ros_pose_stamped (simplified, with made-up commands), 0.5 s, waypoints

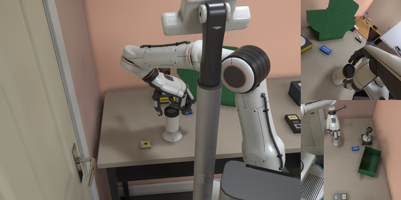R 327 372 135, 1 0 -100, 48 -88 0, 73, tips 21 19 177, 34 113 178, 9 114 178, -14 58 88, -30 56 80. Base. Camera -612 58 854, 76 33 -56, 36 -93 -5
pose: {position: {x: 0.3272, y: 0.3723, z: 0.1349}, orientation: {x: 0.969, y: 0.248, z: 0.005, w: 0.001}}
gripper: {position: 0.0735}
thumb: {thumb_x: 0.0209, thumb_y: 0.0190, thumb_z: 0.1766}
index: {index_x: 0.0340, index_y: 0.1134, index_z: 0.1783}
middle: {middle_x: 0.0089, middle_y: 0.1141, middle_z: 0.1784}
ring: {ring_x: -0.0142, ring_y: 0.0580, ring_z: 0.0882}
little: {little_x: -0.0304, little_y: 0.0562, little_z: 0.0803}
base: {forward: 0.0000, left: 0.0000, turn_left: 0.000}

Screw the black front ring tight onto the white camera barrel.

pose: {position: {x: 0.3244, y: 0.3685, z: 0.1668}, orientation: {x: 0.955, y: 0.296, z: 0.000, w: 0.002}}
gripper: {position: 0.0734}
thumb: {thumb_x: 0.0214, thumb_y: 0.0192, thumb_z: 0.1766}
index: {index_x: 0.0340, index_y: 0.1132, index_z: 0.1783}
middle: {middle_x: 0.0088, middle_y: 0.1142, middle_z: 0.1784}
ring: {ring_x: -0.0141, ring_y: 0.0582, ring_z: 0.0927}
little: {little_x: -0.0300, little_y: 0.0553, little_z: 0.0837}
